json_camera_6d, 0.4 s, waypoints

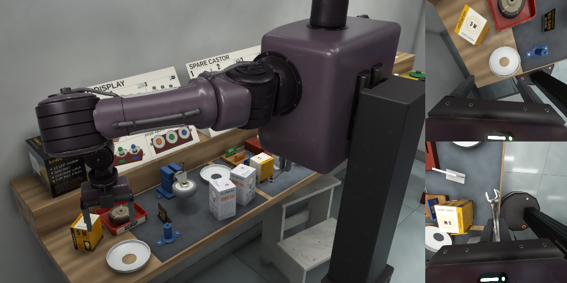R 250 86 1352, 1 88 47, 76 30 -58, 13. L -262 208 1012, 1 88 47, 96 -14 24, 96. Base. Camera 810, -1 -88 -47
{"right": {"position": [0.250, 0.086, 1.352], "rotation": [0.649, -0.361, 0.670, 0.761, 0.299, -0.576], "gripper": 0.013}, "left": {"position": [-0.262, 0.208, 1.012], "rotation": [-0.276, -0.452, 0.849, 0.961, -0.136, 0.240], "gripper": 0.096}, "base": [0.000, 0.000, 0.000]}

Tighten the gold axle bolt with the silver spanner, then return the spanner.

{"right": {"position": [0.273, 0.120, 1.430], "rotation": [0.702, -0.344, 0.624, 0.712, 0.328, -0.620], "gripper": 0.000}, "left": {"position": [-0.262, 0.208, 1.013], "rotation": [-0.276, -0.451, 0.849, 0.961, -0.136, 0.240], "gripper": 0.096}, "base": [0.000, 0.000, 0.000]}
